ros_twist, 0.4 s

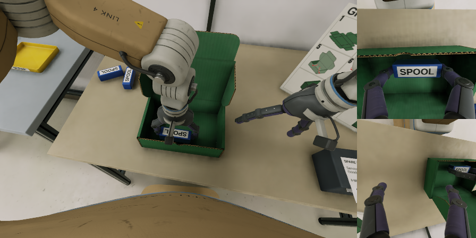R 297 -206 953, 10 25 -96, 6 97 26, 126, tips 0 -75 146, 0 74 147. L 310 26 849, -1 0 -100, 7 100 0, 92, tips 0 56 146, 0 -53 147. Base. Head 4 60. Camera 90 3 1326, 50 3 -87, 7 -100 0

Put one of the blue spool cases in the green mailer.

right_twist: {linear: {x: 0.000, y: 0.000, z: 0.000}, angular: {x: 0.00, y: 0.00, z: 0.00}}
right_gripper: {position: 0.126}
right_thumb: {thumb_x: 0.000, thumb_y: 0.000, thumb_z: 0.000}
right_index: {index_x: 0.000, index_y: 0.000, index_z: 0.000}
left_twist: {linear: {x: 0.001, y: 0.001, z: -0.046}, angular: {x: 0.01, y: 0.01, z: 0.00}}
left_gripper: {position: 0.094}
left_thumb: {thumb_x: 0.000, thumb_y: 0.056, thumb_z: 0.000}
left_index: {index_x: 0.000, index_y: -0.078, index_z: 0.007}
cmd_vel: {linear: {x: 0.000, y: 0.000}, angular: {z: 0.000}}
head: {pan: 0.00, tilt: 0.00}
